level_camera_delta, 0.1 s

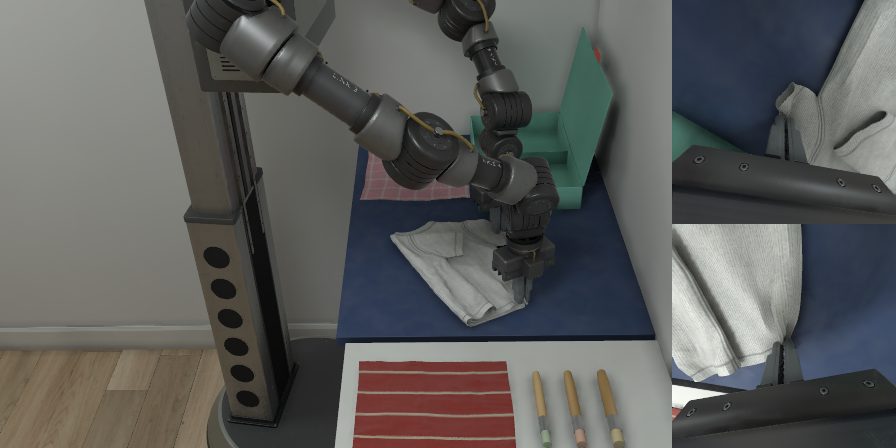R 271 1078 1238, 1 100 0, 93 0 37, 3. L 263 1076 1473, 0 100 0, -93 0 -37, 2. Base. Camera 1093, -5 57 82, 100 9 0

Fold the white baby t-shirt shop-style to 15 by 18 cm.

R500495498502500495499 L496487498501500498499 B500500500
